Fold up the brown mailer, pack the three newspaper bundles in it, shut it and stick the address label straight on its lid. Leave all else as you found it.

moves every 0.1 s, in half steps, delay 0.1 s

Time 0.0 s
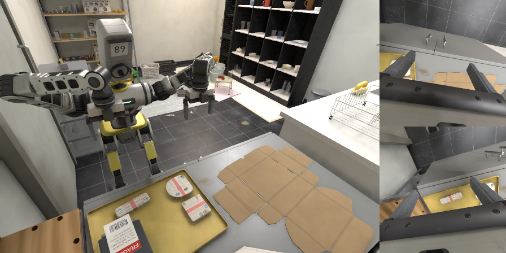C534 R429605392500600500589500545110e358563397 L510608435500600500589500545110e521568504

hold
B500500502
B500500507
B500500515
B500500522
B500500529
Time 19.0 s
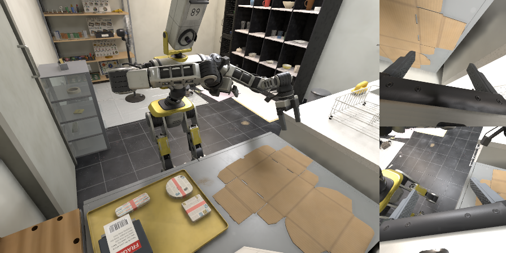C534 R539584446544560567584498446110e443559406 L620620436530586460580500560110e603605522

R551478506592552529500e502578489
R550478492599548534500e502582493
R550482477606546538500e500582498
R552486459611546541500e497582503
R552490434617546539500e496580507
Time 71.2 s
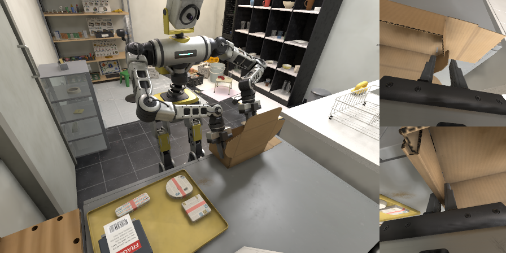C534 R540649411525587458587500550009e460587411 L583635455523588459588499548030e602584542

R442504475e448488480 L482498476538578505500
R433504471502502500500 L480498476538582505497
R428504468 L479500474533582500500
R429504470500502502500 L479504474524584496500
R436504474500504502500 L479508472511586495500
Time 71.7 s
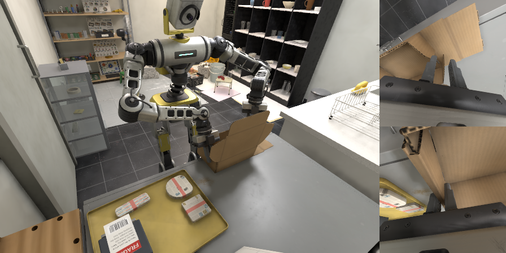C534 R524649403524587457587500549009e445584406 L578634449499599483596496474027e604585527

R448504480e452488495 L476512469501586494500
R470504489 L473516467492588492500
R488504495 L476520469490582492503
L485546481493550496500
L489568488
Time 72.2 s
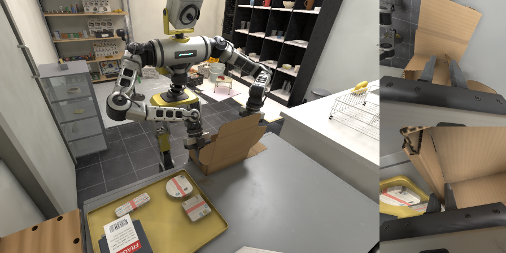C534 R515648400523587457588500548009e435582405 L571639441494599485550490414030e602586516

L453552475500502500500
L414518453
L410504450
L428502460498500500540
L453500475498500500540
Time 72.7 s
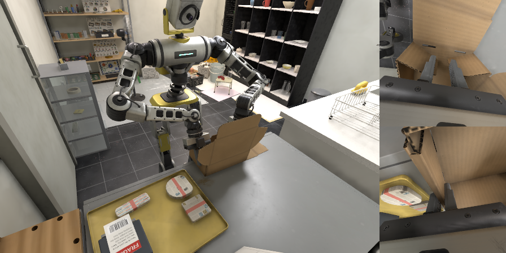C534 R515649399523587456588501547009e435582405 L555648432493599485547489412030e595595505

L471498484500500500540
L485500491500500500540
L497500497500500500540
L508500500500498498540
L510498498498498499535
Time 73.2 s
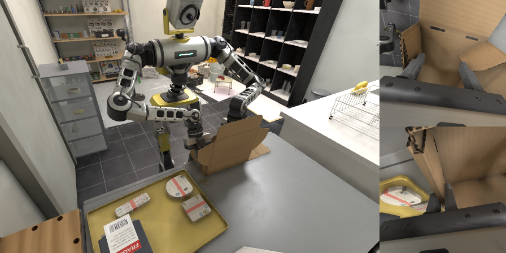C534 R516648399523587457589500546009e436582405 L548647429492599485546490412086e590597499

L505502503500498500500
Le504494501
hold
hold
hold
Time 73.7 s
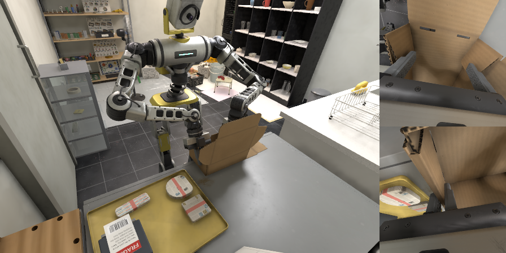C534 R515649400523587457588500548009e435582405 L549647429493598484547489413107e591596499

L502494500500500500490
L502458501
L507424504500496500490
L538434530503472505486
L570464557505444511484
L578486567504432516500
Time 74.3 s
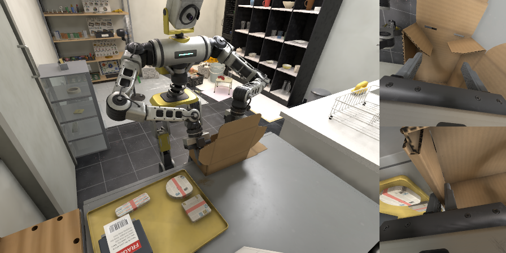C534 R515649399523587457588500548009e435582405 L553635432493599484555491417083e595592501

L565496564498430517500
L542512556490430517500
L523526550481430517500
L511532547475430514500
L507534546473430515500
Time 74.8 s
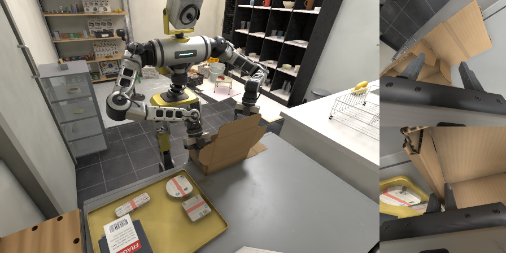C534 R515649399523587457588500548009e435582405 L568636449491596472595500470073e602589530

L507534546473430515500
L509536547473430515500
L509542547470436513500
L508550543468444512500
L507562535466462506500
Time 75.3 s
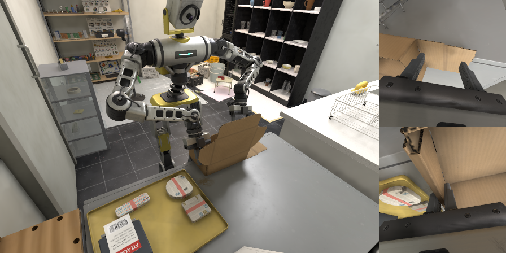C534 R515649399523587457588500548009e435582405 L570646462506584446594514532073e599584554

L503572530465478498500e453534551
L500556525474488496500e458532539
L499526513e480516517
L502506501498498499500e495504503
hold
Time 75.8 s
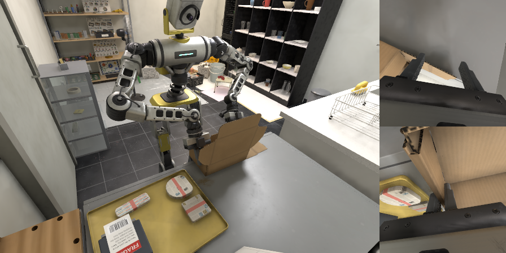C534 R515649399523587457588500548009e435582405 L570660469518569429585526546073e589590565

L500500500
hold
L504516493
L513540485
L518540473
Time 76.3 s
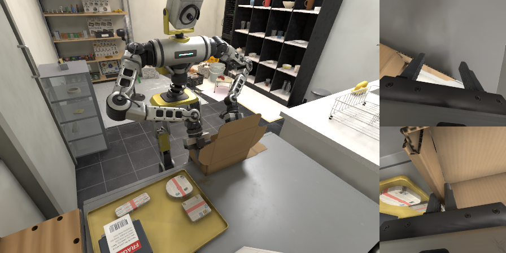C534 R515649399523587457588500548009e435582405 L571663468518568429585525546073e589591565

L522520464
L512492466498502509500
L492468477497504523500
L480452484500506535500
L469448483502510541500
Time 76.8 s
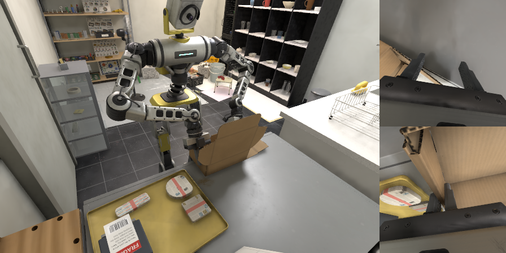C534 R515649399523587457588500547009e435582405 L573663461509569428582536544073e590593560

L465448482504512540500
L463448482503512538500
L464456480503510530500
L468468477503508520500
L488462458501504506500
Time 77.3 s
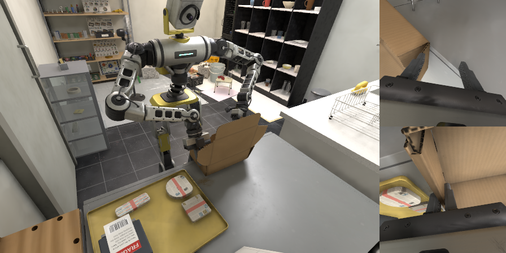C534 R515648399524588458588498547009e434582405 L564650456479570432571559539073e600580554

L522444431504502493500
L545432413510500483500
L548432410515500476500e515512416
L534444420514500474500
L508462432513500476500
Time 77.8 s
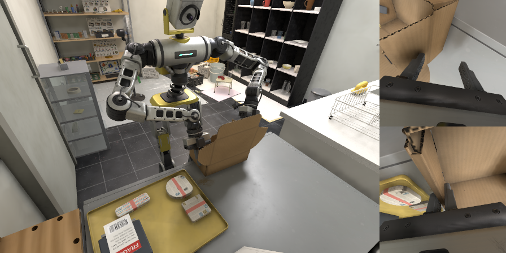C534 R515649399523587457588500547009e435582405 L572634436488577438578546542073e604582539

L489488453508498484500
L481510472503498495506
L482526484497498505500
L485532489491498513500
L486532493490498517500
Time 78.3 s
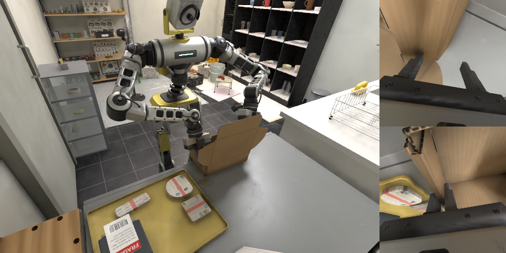C534 R515649399522587456589501546009e435582405 L568634427492580441581540543079e602588525

L486528493492498516490
L481524490
L476522487503500497494
L474522488512500481500
L479526491523500459497
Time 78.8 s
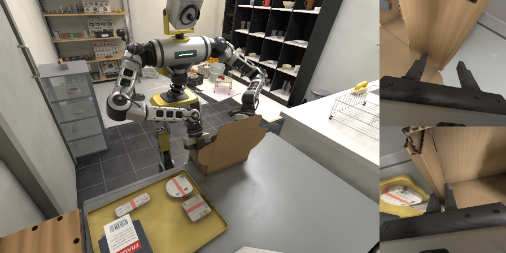C534 R515649399522587456589501546009e435582405 L563640424488577438578546542063e600593525

L488526493527500452500
L495526497525500453489
L502530501522498462500e476508442
L507530504514498474485
L512528507509500485500
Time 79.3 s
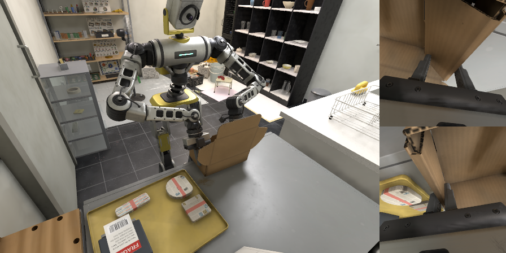C534 R514649399522587456589501546009e435582405 L561646422520587455588504548038e593598506

L506528507505500495490
L510520508501498498490
L508514506500500500490
L512506507500500500475
L515502509
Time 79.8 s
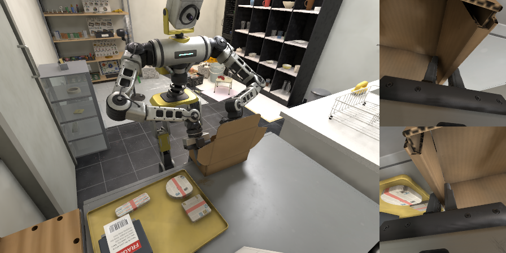C534 R514649399522587456589501546009e435582405 L563649424523587456588501547019e593598506

L512500507
hold
L504500499
hold
hold
R500520502502498500507 L504516499502498500507
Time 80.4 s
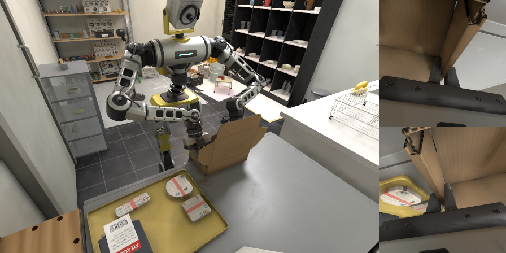C534 R515649399522587457589500547009e435582405 L565649425523587456588500547009e594598508

R500534502 L502532500
R500546502 L502544501502498500507
R500552502502498501507 L502554501502498501507
R500552502502498501507 L502554501502498501507
R499544502 L500546502
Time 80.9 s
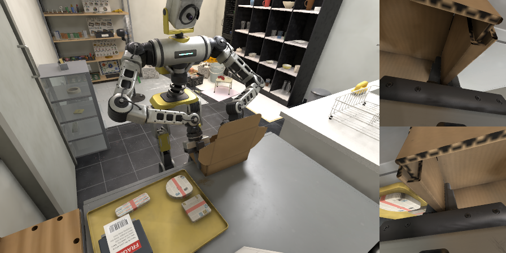C534 R515654399523587457588500547010e435585406 L565654425523587456588500547010e592599508

R499538502 L500538502
hold
R500534500
R500534500497498497510 L502534500500500498510
R500534500497498497504 L502534500500500500504
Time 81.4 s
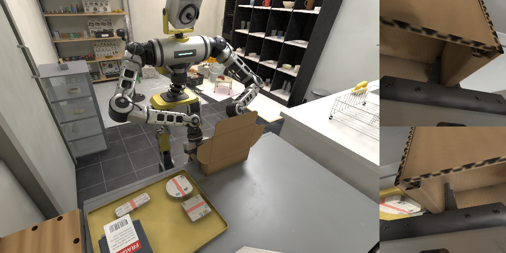C534 R515655399522588458588501547010e436586406 L565655425523587457588500548010e592600508

R499532496496500499497 L503532497498500499497
hold
R499532496494500499497 L504530499497498497497
hold
R499530496494500499497
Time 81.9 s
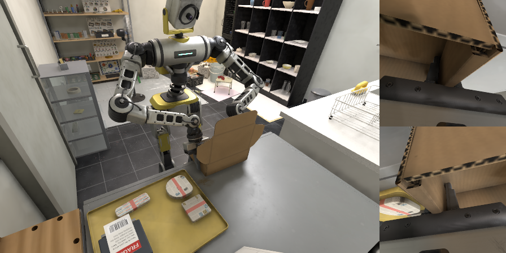C534 R515655400522589460588499548014e436586406 L565655425522588458588500548012e592600508

L503530497497500497497
R499530496493500498497
L503530497
hold
hold
hold
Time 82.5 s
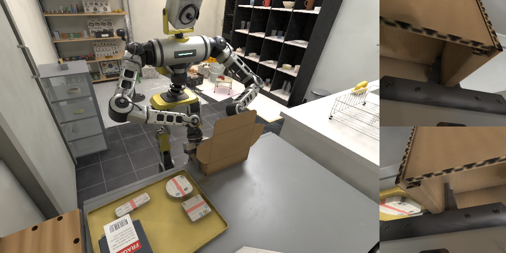C534 R515655400522589459588500547010e436586406 L565655425523588458588500548010e592600508

hold
R501512496 L503512497
R502496493e495494497 L505496495
R509488477493496496500e499486494 L508488482495496497500
R517484459495494495500 L511484469495494497500
R520490446498492499500 L513490460498492499500e492490469
R524496439498490499500 L516498455500490500500
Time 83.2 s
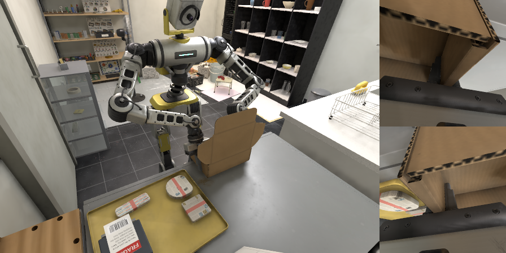C534 R516654397523588458588500548010e436583405 L566654423524588458587500549010e591600505

R526500436498490499500 L517502453500490500500
R524502439498490500500 L517504453500490500500
R522506445498492500500 L514506457500492500500
R518508454498494499500 L512510466500494500500
R510510475 L508510482
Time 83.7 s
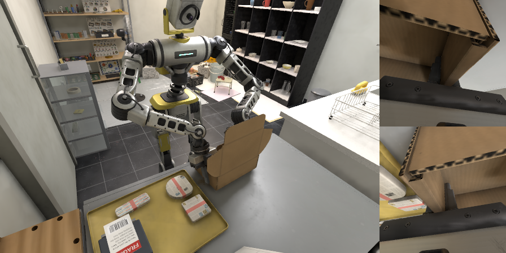C534 R523654379527588460583500556010e440581404 L570654409527587459583500556010e587599496

R504512491498498500516 L503512495501498498516
R501512498
hold
R499508502500500498500 L498506500
R499502502 L496500501
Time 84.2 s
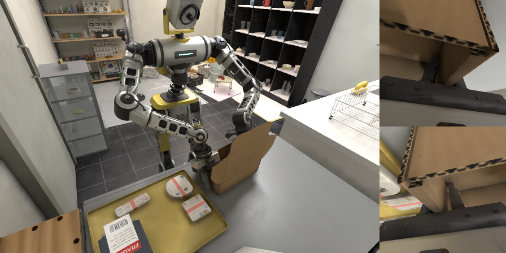C534 R524655375527588461582501558026e442581405 L572655407529587461582499558026e585599493

R495474505e490482492 L492472508
R490438511498502499500e478466487 L484438520498502500500
R482410527e466456486 L475410533
R468404539500502500523 L474402544500506500511
R445424526502502501500 L489416548498526499500
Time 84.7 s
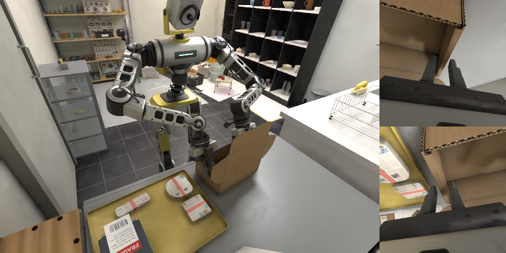C534 R521640380527587460582500557026e437575402 L567640412528587459583500556026e589596495

R421456507505500503540 L509436547491546496513e558458570
R406496494510500506530 L528452530487556497500e557452583
R398526488515502509540 L538464511485558499504e547452583
R396546486515504511531 L548472494486558501500
R402550487515502509500 L554476485484556504504
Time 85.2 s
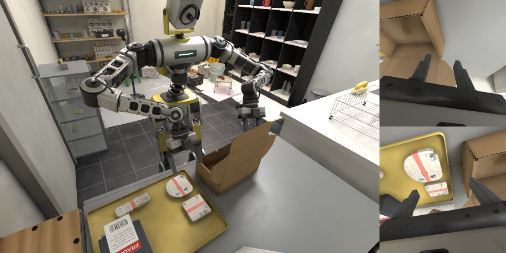C534 R497635380522592466583500556110e417568404 L573625420507582443599502514048e602585513

R438532490510502506500 L553476483483554504500
L552478483484552504504
L554480485484552504500
L552478485482552502504
L551478488482552502500
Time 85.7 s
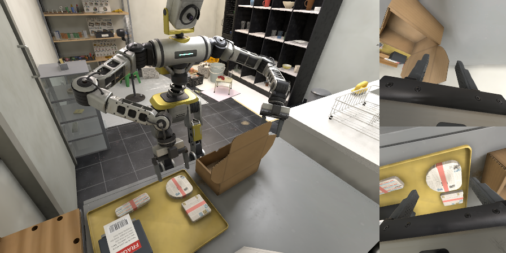C534 R487641378519594471584500554110e408568407 L588618415473572436593504464060e607577523

L551478488484554502500
L537482491486542503500
L516492496492520502500
hold
hold
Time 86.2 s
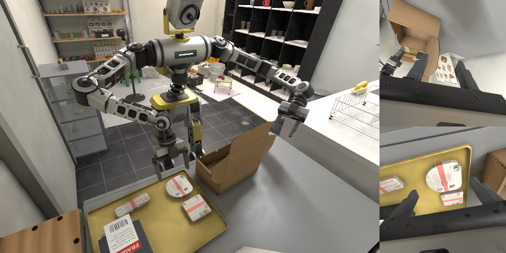C534 R487641378519594471584500554110e409568407 L597614413450564442576500435060e605579515

hold
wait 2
R500502502
hold
hold
R501504498498500499500
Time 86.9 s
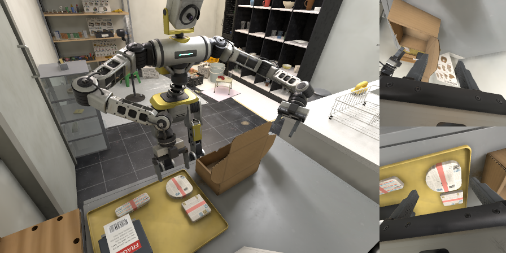C534 R487641378519594471584500554110e409568407 L597614413450564442576500435060e605579515

R508528482491500496500
R513554468485502491500
R514558472 L500500498
R510548481495502497500e520520497
R506532490e516510496
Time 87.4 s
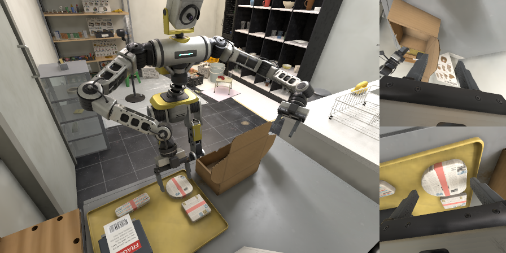C534 R489650373522591465584500554110e411573407 L597614413451564442576500435060e605579515

R501518496500500500500
hold
hold
hold
R500500500500500500494
hold
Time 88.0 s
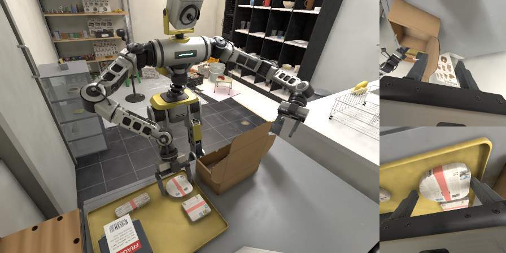C534 R490655372522591464585500553110e414575407 L597614413450564442576500435060e605579515

hold
R500502500500500500494
hold
R500500500500500500494
hold
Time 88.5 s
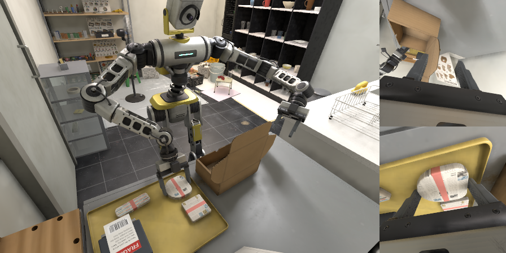C534 R490655372523591464585500553098e414575407 L597614413450564442576500435060e605579515

hold
R499494502
R499480502
R494454510
R484424527
R482428527
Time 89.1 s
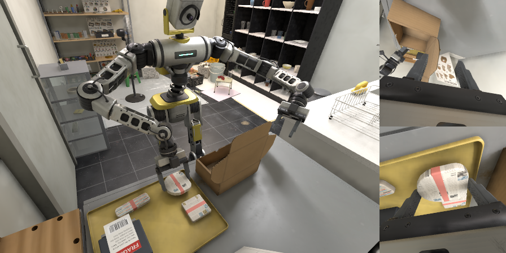C534 R488648374522591464584500553098e411573407 L597614413450564442576500435060e605579515

R491464515
hold
hold
hold
R536468489500498500500
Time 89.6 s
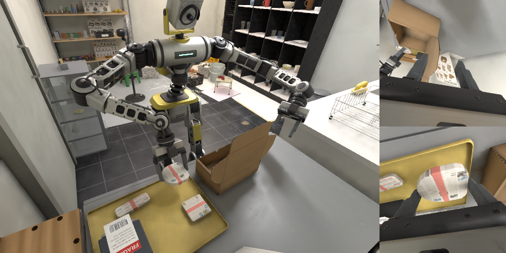C534 R487641377522591464585500553098e407569408 L597614413450564442576500435060e605579515

R574440482500496500500
R591442492500496500500e571480470
R593462510500496500500
R598482530
R601496543
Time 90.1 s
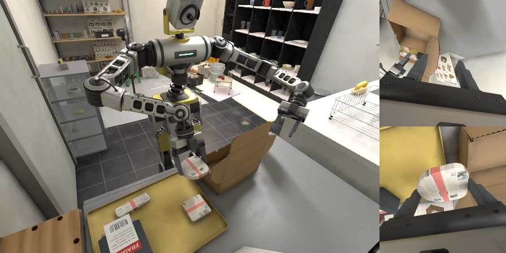C534 R507629376523591465583500556098e421566402 L597614413451564442576500435060e605579515

R603504551e599510494
R602506553e601510502
R596508555e597512509
R589516552e591518517
R572538540e573526521
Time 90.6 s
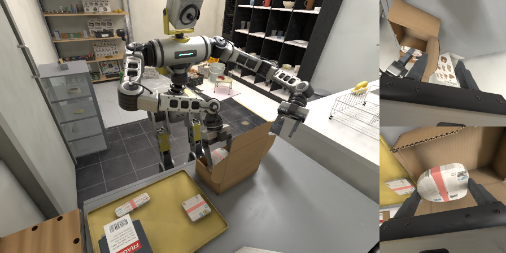C534 R535631391523591465583500556098e449569402 L597614413450564442576500435060e605579515

R549562525e555534524
R525588508e532546523
R508602498e518550522
R501576496
R500538498
